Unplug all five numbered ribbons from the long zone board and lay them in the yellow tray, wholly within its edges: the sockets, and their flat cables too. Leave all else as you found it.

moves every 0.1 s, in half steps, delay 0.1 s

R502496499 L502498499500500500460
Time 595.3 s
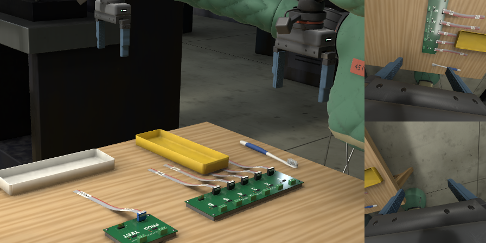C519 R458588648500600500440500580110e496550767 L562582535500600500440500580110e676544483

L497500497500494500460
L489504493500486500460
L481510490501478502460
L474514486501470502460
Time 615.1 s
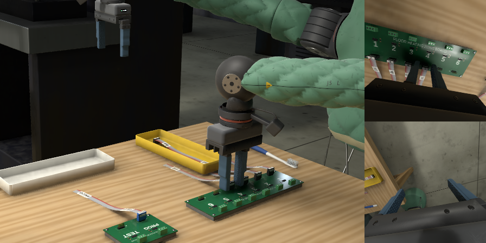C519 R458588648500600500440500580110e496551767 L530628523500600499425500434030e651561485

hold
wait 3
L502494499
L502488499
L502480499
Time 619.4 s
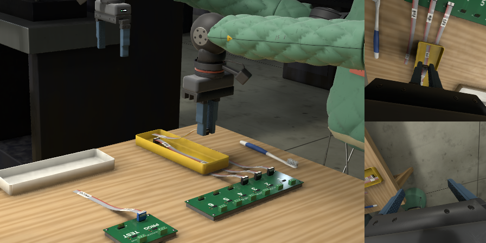C519 R458588648500600500440500580110e496550767 L519616560500600500425500434017e627550496

L511548489
L508536499
L507528502
L506522504
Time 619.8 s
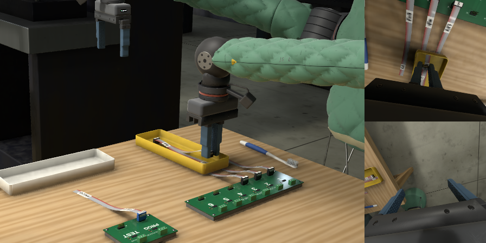C519 R458588648500600500440500580110e496550767 L521626558500600500425500434017e629555494

L506518504500500500510
L505508502500500500504
hold
hold
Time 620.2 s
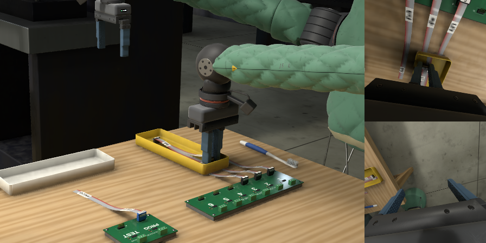C519 R458588648500600500440500580110e496550767 L522629559500600500425500434021e629557494

hold
hold
hold
L503476501
L498458501
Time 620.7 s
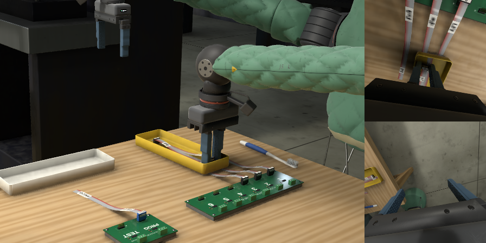C519 R458588648500600500440500580110e496550767 L522630559500600500425500434021e629558494

L476450509
L449456517500500500509e444484534
L424472524e425492545
L410490527e415508551
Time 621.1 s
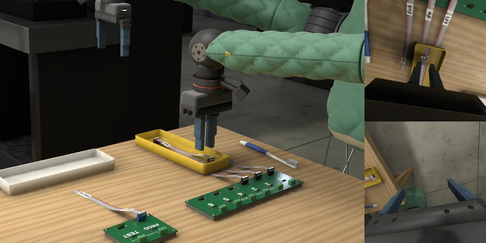C519 R458588648500600500440500580110e496550767 L516621561500600500425500434021e625553497

L420512526e420520549
L439524519e434524542
L469532509
L494530502
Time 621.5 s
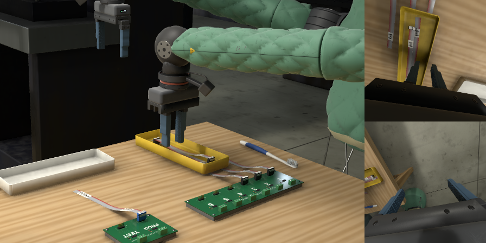C519 R458589648500600500440500580110e496550767 L499623566501600500425501434030e610555506

L504524499
R504496499 L504514499
hold
L503500501
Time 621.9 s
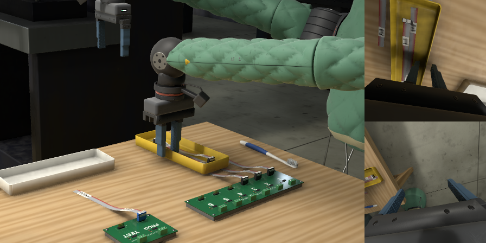C519 R458588648500600500440500580110e496550767 L498628566500600500425500434030e609558506

R502496499
L502496499
hold
hold
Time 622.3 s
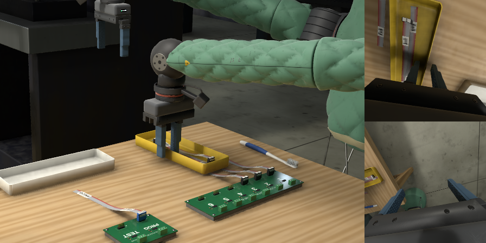C519 R458588648500600500440500580110e496550767 L498629566500600500425500434030e609558506

L503498501500500500470
hold
hold
hold
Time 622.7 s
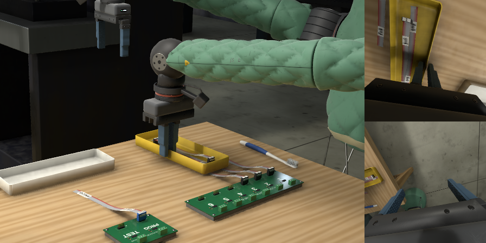C519 R458588648500600500440500580110e496550767 L498629566500600500425500434003e609558506

L499490498500502500500
L495480498500508500500
L489476498501514502500
L482480496500520500500
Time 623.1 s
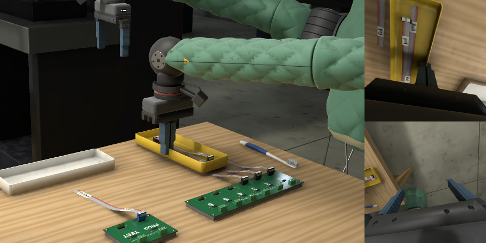C519 R458588648500600500440500580110e496550767 L497627566500600500423500436002e608558507

L477488496500524500500
L475494496500526500500e472508521
L476500494500524500500
L479502495500524500500
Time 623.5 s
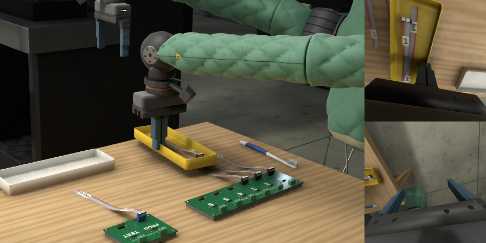C519 R458588648500600500440500580110e496550767 L492625565500600500414500449002e605558509

L483510496501520502500
L489516498501516502500
L496516500500510500519
L500506500
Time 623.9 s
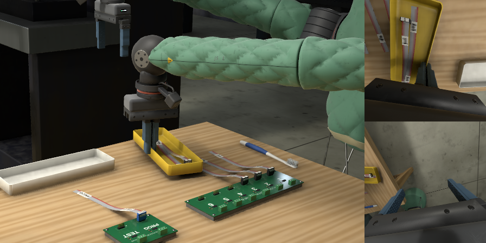C519 R458588648500600500440500580110e496550767 L488628564500600500407500463002e602560511

L502498499
hold
hold
hold
hold
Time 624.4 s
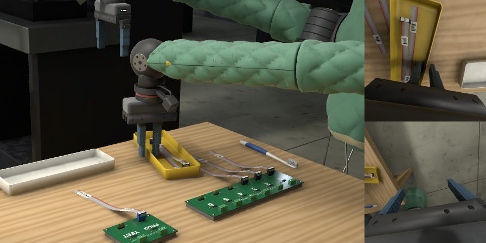C519 R458588648500600500440500580110e496550767 L487629564500600500406500465021e602561511

hold
L502478499
L506456498
L517444489500496500500e509480496
L537446478500492500509e522478485
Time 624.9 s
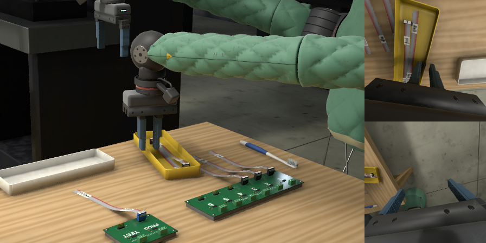C519 R458588648500600500440500580110e496550767 L488623564500600500407500465021e602559511

L556456462500488500500e546484468
L573468449500484500500e559490459
L581482442500484500500e568500453
L582488444500484500500e569504455
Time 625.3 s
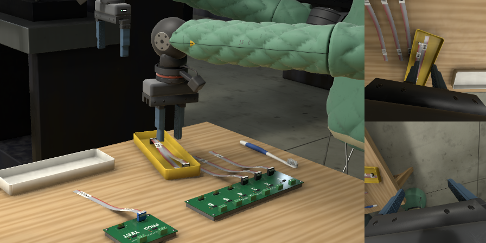C519 R458588648500600500440500580110e496550767 L501616555500600500410500455030e614553504

L580494445500484500500e568504460
L580496445500486500500e571506461
L583500443502486499500e575510461
L580502446501484497500e571510467
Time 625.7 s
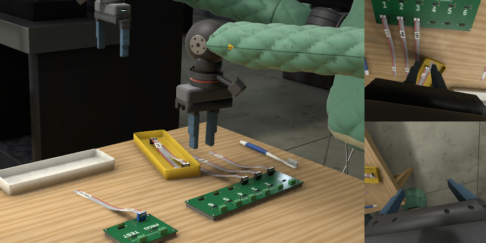C519 R458588648500600500440500580110e496550767 L518615543499600500416499446030e632553493

L582510444499484498500e572514469
R503496501 L576516446500486500500e570518472
L559526459500488500500e552524479
L543536471500490500500e531526486
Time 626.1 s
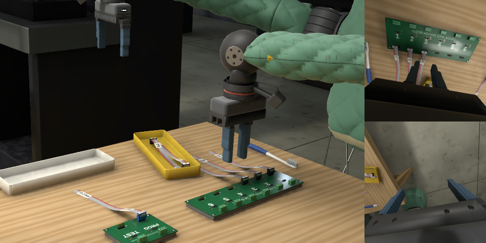C519 R458588648500600500440500580110e496550767 L534618532499600500423499437030e650554486

L521536488e507520495
L509534495499498498500
L504526499
L503514501
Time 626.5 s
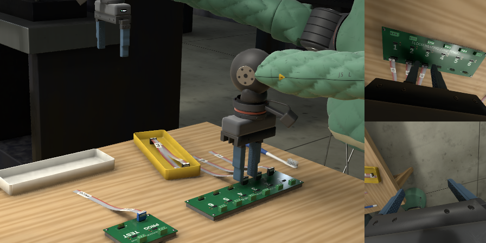C519 R458588648500600500440500580110e496551767 L538626529500600499425500434030e655558484

L503504501
hold
L502498499
hold
hold
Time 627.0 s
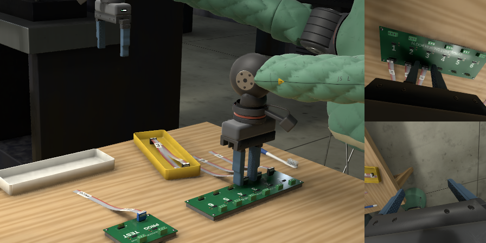C519 R458588648500600500440500580110e496551767 L538628529500600499425500434030e655559484

hold
R504496499 L502496499501500502470
hold
hold
L502498499500500500500
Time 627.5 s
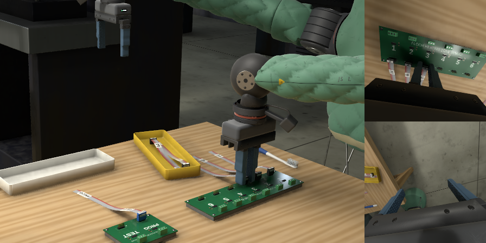C519 R458588648500600500440500580110e496551767 L538628529500600500425500434017e655559484

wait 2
L502494499
L502488499
L500478500
L499470503
L495456508
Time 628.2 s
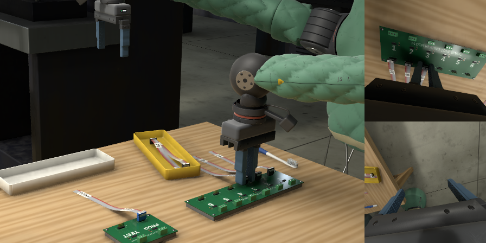C519 R458588648500600500440500580110e496551767 L538627529501600500425500434017e655559484

L489446515
L481440524e464478513
L472430534e452470520
L462426546e441466526
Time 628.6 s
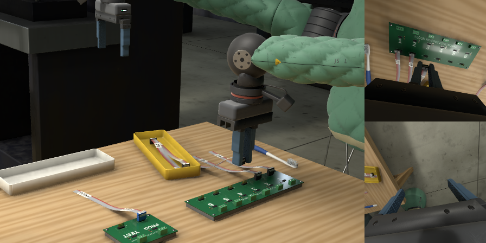C519 R458588648500600500440500580110e496550767 L535617533500600500425500434017e652554485

L455434557e429470533
L453434558e428470536
L459430550500502500500e436470535
L467424538500506500500e447472530
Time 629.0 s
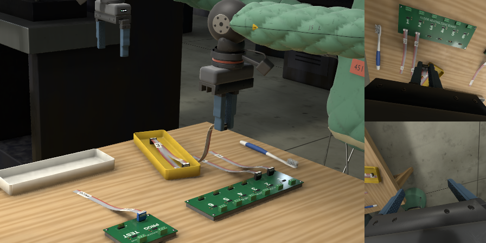C519 R458588648500600500440500580110e496551767 L525602544500600500425500434017e641546491

L473418531501510502500e455470529
R504496499 L464426535501516502500
L443448547500522500500
L425472558500524500500
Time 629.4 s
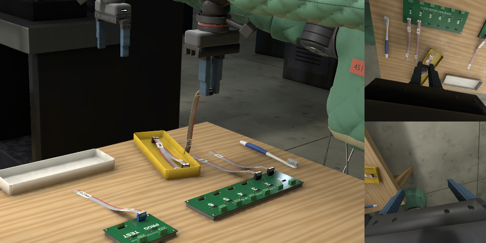C519 R458588648500600500440500580110e496550767 L517586552500600500420500440017e632538497

R500498500 L419484562500524500500e403502560
L425490558501524502500e411502559
L435494554501522502500
L450496542499518503500
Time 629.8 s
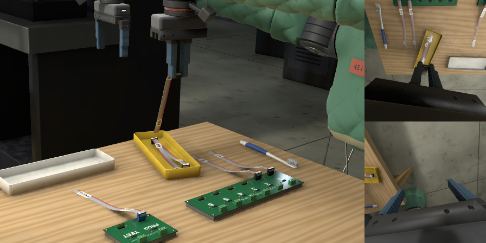C519 R458589648500600500440500580110e496550767 L500582564501600500410501455017e614537509

L463498531499512503500
R504496499 L477496519501508502500
L492498507
L501498502500500500500
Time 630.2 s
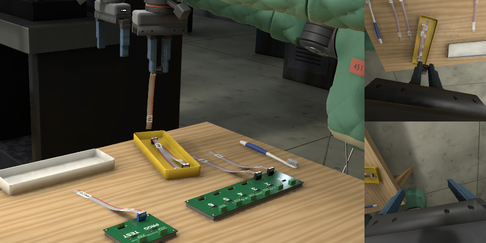C519 R458588648500600500440500580110e496550767 L491582571500600500406500465017e605537515

hold
hold
hold
hold
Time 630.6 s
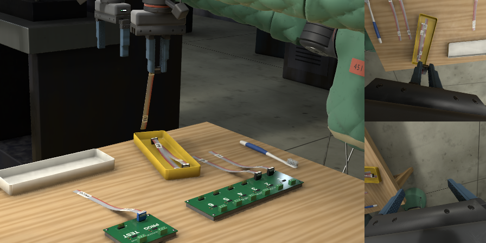C519 R458588648500600500440500580110e496550767 L490582572500600500406500465017e604538516

hold
L504496499
hold
hold
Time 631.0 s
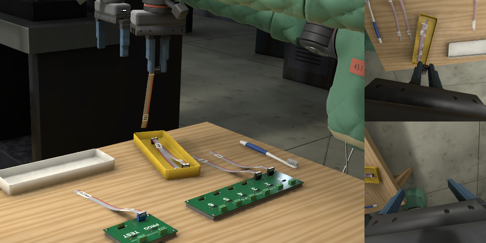C519 R458588648500600500440500580110e496550767 L490582572500600500406500465017e604538516

hold
hold
hold
hold
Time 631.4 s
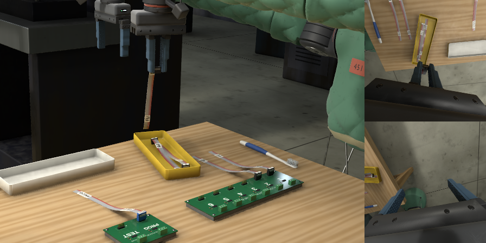C519 R458588648500600500440500580110e496550767 L490582571500600500406500465017e604537516

hold
hold
hold
L503518497
L505540492
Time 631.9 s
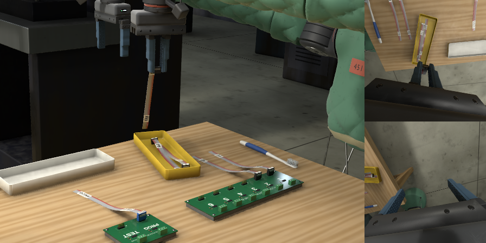C519 R458588648500600500440500580110e496550767 L490582571500600500406500465017e604537516

L512558476e503538484
L521564458e514536475
L527564441
L531560433
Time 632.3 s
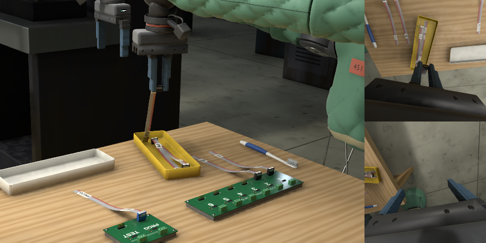C519 R458588648500600500440500580110e496550767 L492594567500600500406500465017e607543511

L529560436
L526568443
L522572451e514542480
L520572456e513540482
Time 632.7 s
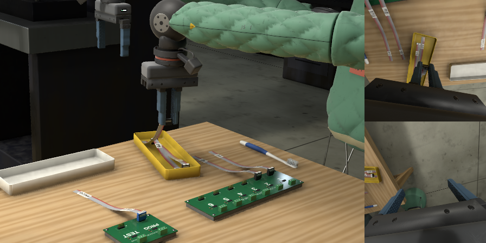C519 R458588648500600500440500580110e496550767 L498608553500600500406500465017e615551503

R503496501 L515564471e506542487
L509552484e496538495
L505540496e488528502
L502530499
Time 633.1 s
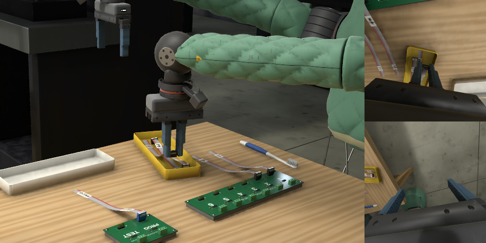C519 R458588648500600500440500580110e496550767 L501623547500600500406500465017e618558499

L502522499
L502520499500500500510
R504496499 L502510499500500500504
hold
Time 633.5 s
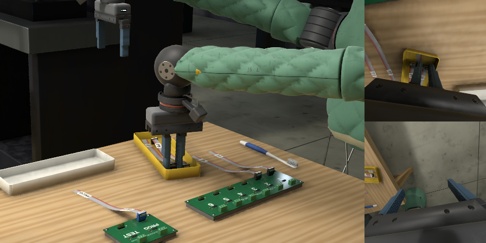C519 R458588648500600500440500580110e496550767 L501629546500600500406500465017e618561499

hold
hold
hold
L502478499
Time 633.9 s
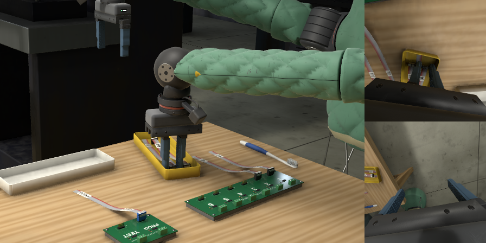C519 R458588648500600500440500580110e496550767 L501630546500600500406500465021e618561499

L506458498
L524440495500494500500
L546438491500488500509e531476486
L574448481501482502500e556478473
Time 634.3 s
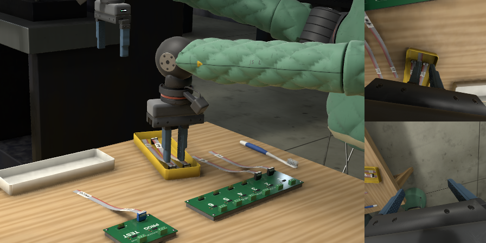C519 R458588648500600500440500580110e496550767 L502623546500600500407500463021e620558499

L596466477500480500500e574486464
L607484473500478500500e583498460
R502498499 L610494474502476499500e585500464
L608506475502476499500
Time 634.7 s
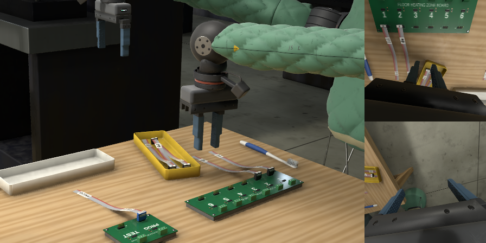C519 R458588648500600500440500580110e496550767 L521615542499600499413499450030e637553491

L602514475499478498500
L580530481499482498500
L557542487502486499500
L530542493502492499500
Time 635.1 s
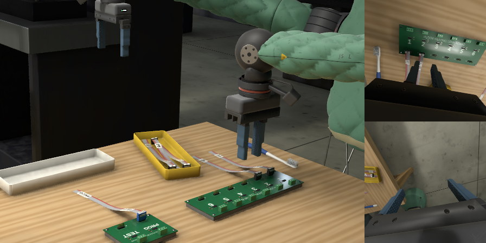C519 R458588648500600500440500580110e496551767 L542618537500600499422499437030e656555484

L511536496
L504528499
R503496501 L502514499
L503504501
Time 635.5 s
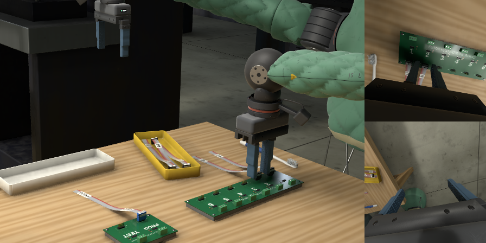C519 R458588647500600500440500580110e496551767 L545627536500600500425500434030e660559483

hold
hold
L502498499
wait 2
R504496499 L504498499500500500470
Le492500501
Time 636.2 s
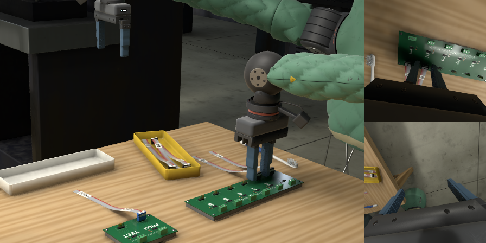C519 R458588648500600500440500580110e496551767 L545628536500600500425500434030e659560483

hold
hold
L500496500
hold
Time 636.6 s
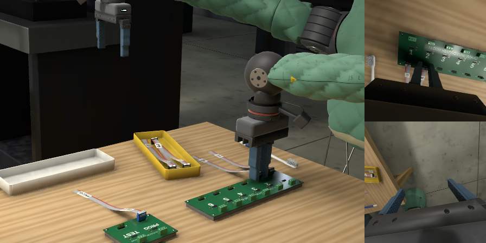C519 R458588648500600500440500580110e496550767 L545628536500600500425500434017e659559483

L500492500
L502486499
L502478499
L502468499
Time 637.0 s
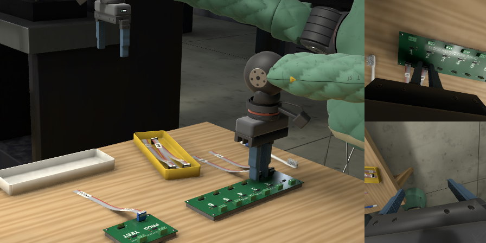C519 R458588647500600500440500580110e496550767 L545628536501600500425501434017e659559483

L500454500
L501446502
R502498499 L499432503500504500500e490472508
L497414503500506500500e489462511
